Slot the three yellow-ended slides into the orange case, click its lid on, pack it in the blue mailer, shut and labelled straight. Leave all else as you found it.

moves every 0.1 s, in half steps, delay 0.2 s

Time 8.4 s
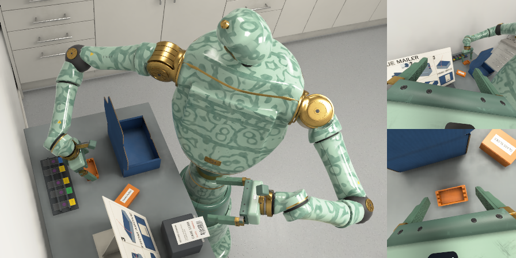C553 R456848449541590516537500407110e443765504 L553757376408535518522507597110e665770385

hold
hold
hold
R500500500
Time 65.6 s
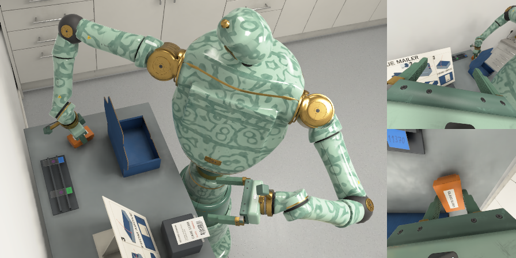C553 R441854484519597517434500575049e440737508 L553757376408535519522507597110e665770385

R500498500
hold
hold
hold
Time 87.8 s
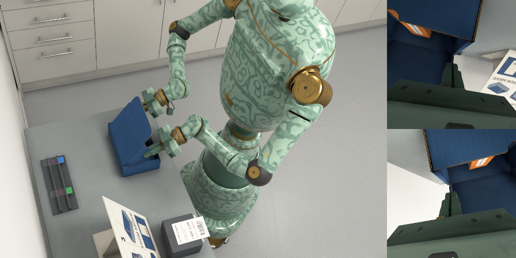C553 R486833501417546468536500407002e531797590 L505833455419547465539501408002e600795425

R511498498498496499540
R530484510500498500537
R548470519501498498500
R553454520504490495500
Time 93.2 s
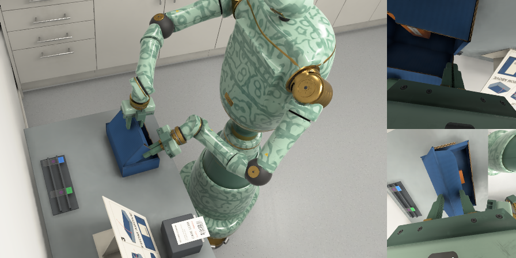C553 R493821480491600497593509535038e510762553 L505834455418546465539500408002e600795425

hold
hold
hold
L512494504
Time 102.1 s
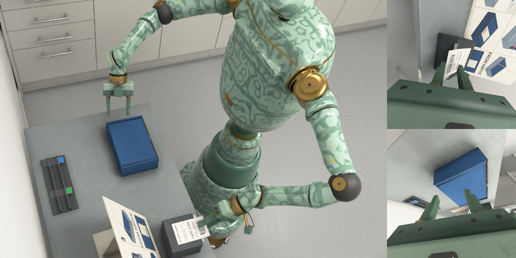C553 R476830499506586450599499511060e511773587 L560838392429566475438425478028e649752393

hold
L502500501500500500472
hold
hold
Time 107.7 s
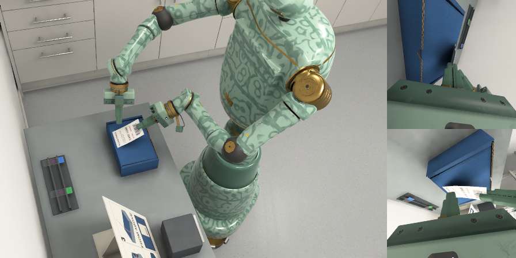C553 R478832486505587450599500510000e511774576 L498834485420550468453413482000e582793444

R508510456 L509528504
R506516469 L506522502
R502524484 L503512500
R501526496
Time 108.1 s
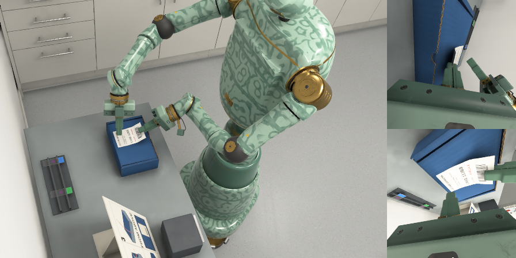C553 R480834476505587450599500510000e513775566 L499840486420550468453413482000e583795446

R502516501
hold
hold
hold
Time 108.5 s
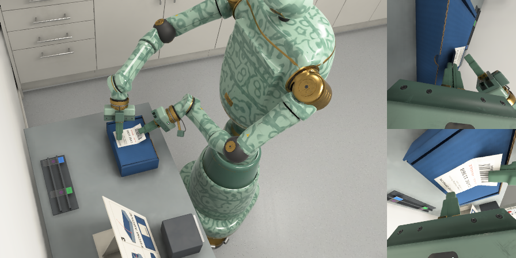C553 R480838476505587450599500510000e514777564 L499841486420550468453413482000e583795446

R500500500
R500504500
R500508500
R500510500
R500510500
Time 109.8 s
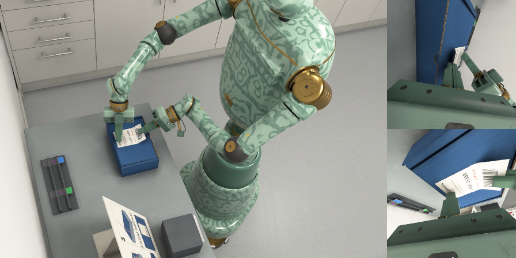C553 R479841476505587450599500510000e515778563 L499841486420550468453413482000e583795446

hold
R502506501 L498496499500500500514
R502512501 L498492499
R502514501 L506492502502500494500
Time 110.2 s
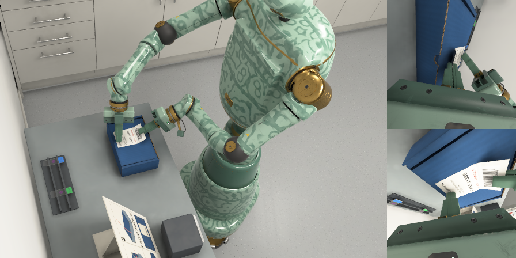C553 R479841476505586450599500510000e515778563 L499840485420550468453413482013e583795445

L514492505504500488500
L521494508508500483500
L527500510508500479500
L532500511508500476500
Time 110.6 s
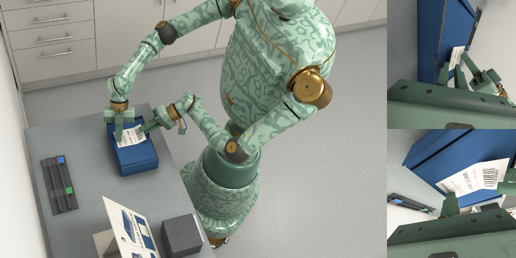C553 R479841476505586450599501510000e515778563 L502839487424557470447418479014e584795444

L530500510507500478500
L517500508505500486500
L503500502
L498500499501500498500
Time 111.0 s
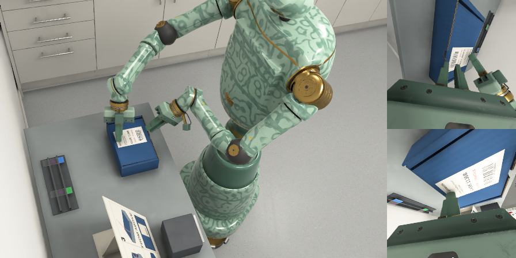C553 R479841476505586449599501510000e515778563 L508839489433569473436428475014e585796444

hold
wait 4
L497502498
hold
hold
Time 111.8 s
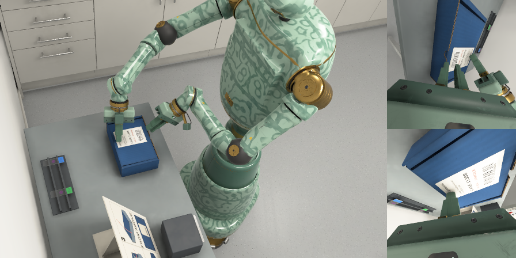C553 R479841476505586449599501510000e515778563 L508839489433570474435428475014e585796444

hold
R502500501 L516486475500500500540
R506490502 L535472451500500500540e525496446
R522488507 L542466441500500500535e533492437
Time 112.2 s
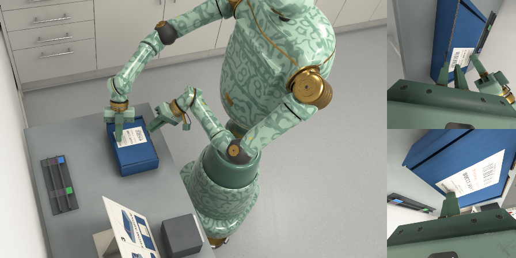C553 R479841476505586450599500510000e515778563 L509838487433570473435428475025e587796442

R536494512 L543464443e537490440
R528510513 L542466444e538490443
R511518506 L541468443e539486444
R503516500 L540468440e542484444
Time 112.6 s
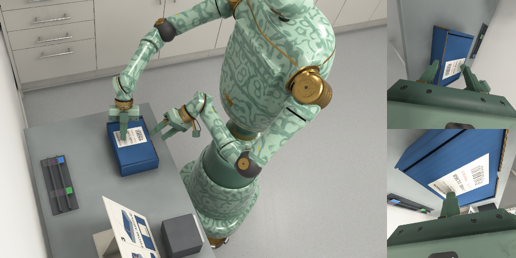C553 R484840478504587450600501510000e514779568 L518830474433569474435428475060e594794428

R501508498 L541466438e544480445
R503498500 L543468440e545476446
R506488502 L538470446e542474451
R521488506 L525480466
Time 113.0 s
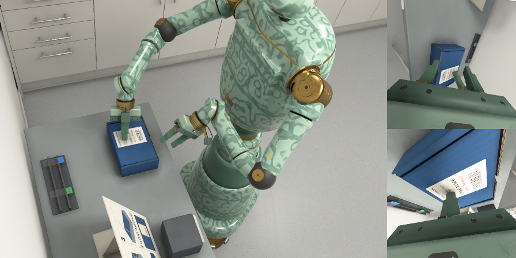C553 R485841478505587450599500510000e515780569 L527823461433569474435428475060e604790416

R533496512
R526510512
R511520506
R503516500
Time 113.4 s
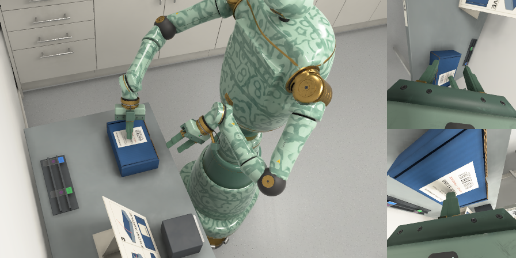C553 R490841480504587450600501510000e515780573 L530821457433569474435428475060e607788412

R502508501
R502498501
R506488502
R522488507
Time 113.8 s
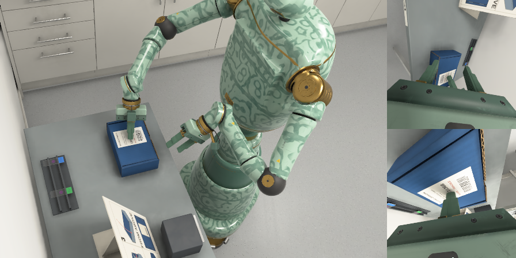C553 R490841480505587450600501510000e515781573 L530821457433570473435428475060e607788412

R535496514
R527510510
R512518504
R502514501
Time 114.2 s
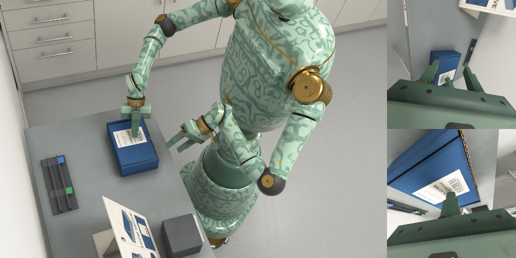C553 R495841482504587450600501510000e515781577 L530821457433569474435428475060e607788412

hold
R502498501
R505488504
R520486507
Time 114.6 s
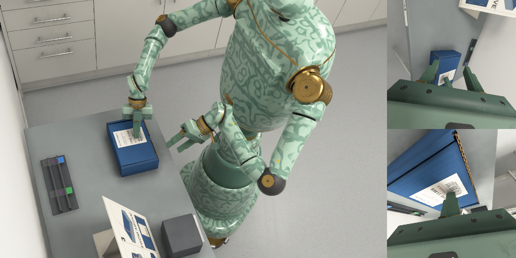C553 R495842482505586450599501510000e515782577 L530821457433569473435428475060e607788412

R535496514
R527510510
R512520504
R503516500
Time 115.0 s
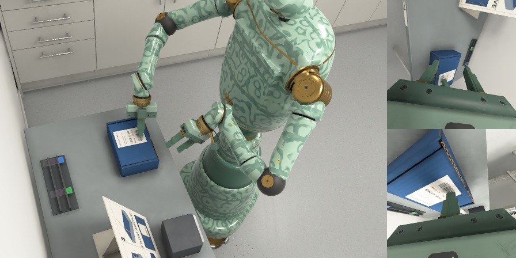C553 R500841484504587450600501510000e516782580 L530821457433569474435428475060e607788412

R502506501
R502492501
R502476501
R500476500
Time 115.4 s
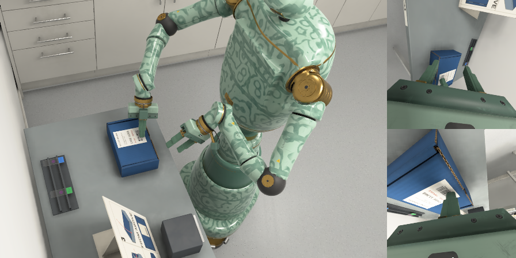C553 R501842484505587450600501510000e516782581 L530821457433570473435428475060e607788412

hold
hold
hold
hold
hold
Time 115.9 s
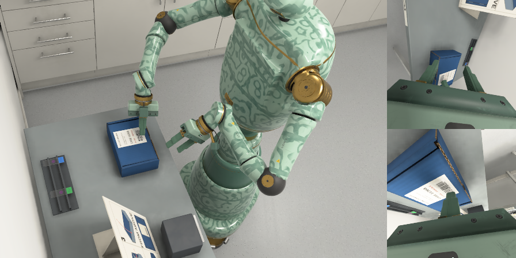C553 R501839484505587450600500510000e515781581 L530821457433570474435428475060e607788412

hold
L502498501
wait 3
R500466510500500500540
R498436523500500500540
R494438548500500500540
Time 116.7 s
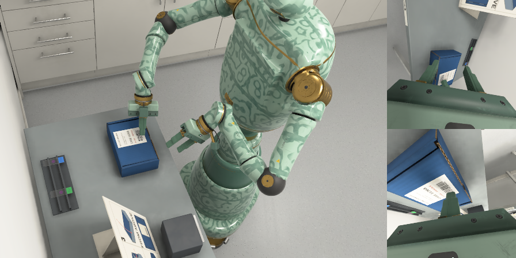C553 R501836484505587450599500510006e514780582 L530821457433570474435428475060e607788412

R494452571500500500524
R492458584
R492462584
R492462584
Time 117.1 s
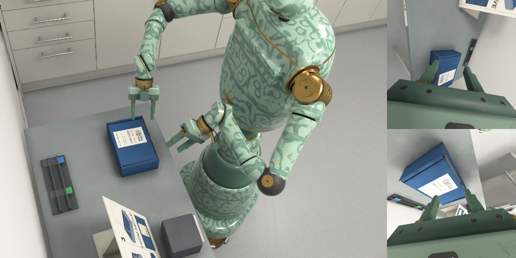C553 R499825498504587450600501510061e513773596 L530821457433570474435428475060e607788412

R492462584 L501500498
R492460584
R493464580
R495478549
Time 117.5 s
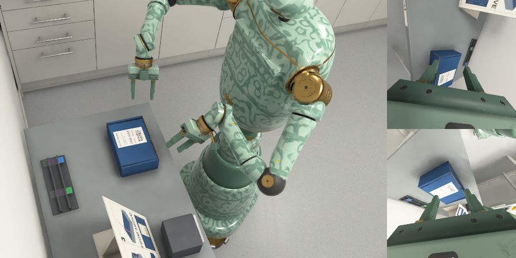C553 R497816516504586450600501510061e516766613 L530821457433570474435428475060e607788412

R498492519
hold
hold
hold
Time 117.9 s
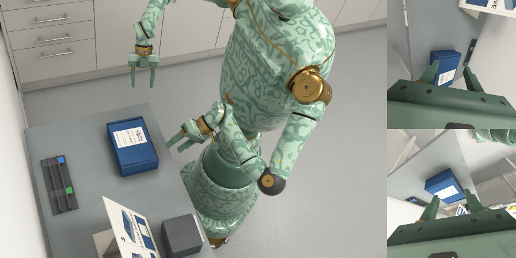C553 R497814522504587450600501510061e518763618 L530821457433570473435428475060e607788412

hold
hold
hold
hold
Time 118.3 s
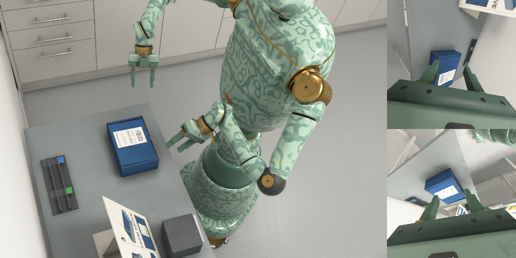C553 R497814523504587450600501510061e518763618 L530821457433570473435428475060e607788412

hold
hold
hold
hold
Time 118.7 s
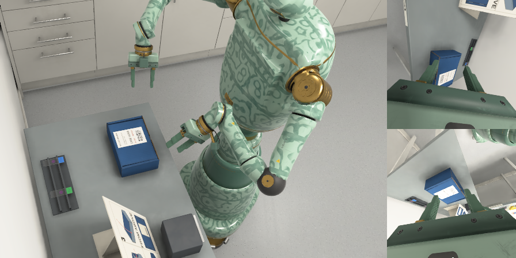C553 R497814522504587450600501510061e518763618 L530821457433570473435428475060e607788412

hold
hold
hold
hold
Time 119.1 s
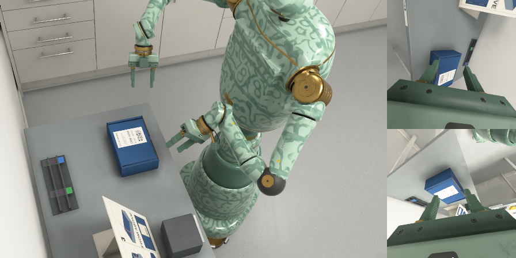C553 R497814522504587450600501510061e518763618 L530821457433570473435428475060e607788412

done
